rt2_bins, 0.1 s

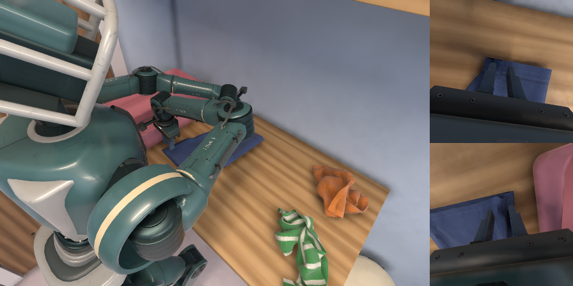R 327 149 811, 1 5 -100, 7 100 5, 28. L 633 27 806, 44 -6 -90, -8 -100 3, 21. Base. Camera -5 -410 1475, 51 47 -72, 69 -72 2

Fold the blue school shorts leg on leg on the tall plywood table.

0 129 128 126 129 127 128 190 129 128 127 129 129 128 207 128 128 128
